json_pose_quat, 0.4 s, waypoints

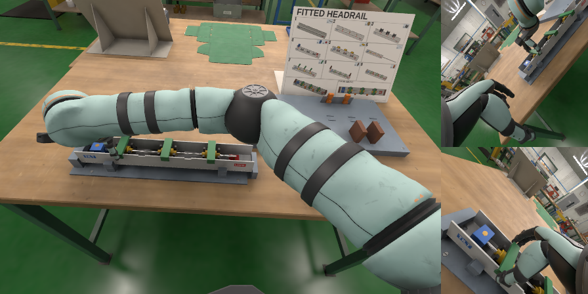R 553 93 48, 0 0 -100, 94 -34 0, 61, tips 12 3 104, 20 76 105, 5 76 105. L 423 339 132, 0 0 -100, -91 42 0, 48, tips 13 2 104, 12 -80 105, 5 -36 62. Base. Head -18 42. Camera 147 -23 464, 60 -23 -76, -30 -95 5
{"right": {"position": [0.553, 0.093, 0.048], "rotation": [0.001, -0.818, -0.575, 0.000], "gripper": 0.061, "thumb": [0.012, 0.003, 0.104], "index": [0.020, 0.076, 0.105], "middle": [0.005, 0.076, 0.105]}, "left": {"position": [0.423, 0.339, 0.132], "rotation": [0.001, 0.537, -0.844, -0.001], "gripper": 0.048, "thumb": [0.013, 0.002, 0.104], "index": [0.012, -0.080, 0.105], "middle": [0.005, -0.036, 0.062]}, "base": [0.000, 0.000, 0.000], "head": [-0.313, 0.729]}

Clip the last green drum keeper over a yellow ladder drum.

{"right": {"position": [0.553, 0.093, 0.066], "rotation": [0.002, -0.818, -0.575, 0.000], "gripper": 0.073, "thumb": [0.013, -0.006, 0.104], "index": [0.020, 0.083, 0.105], "middle": [0.005, 0.083, 0.105]}, "left": {"rotation": [0.000, 0.537, -0.844, -0.002], "gripper": 0.047, "index": [0.013, -0.080, 0.104], "middle": [0.005, -0.036, 0.061]}}
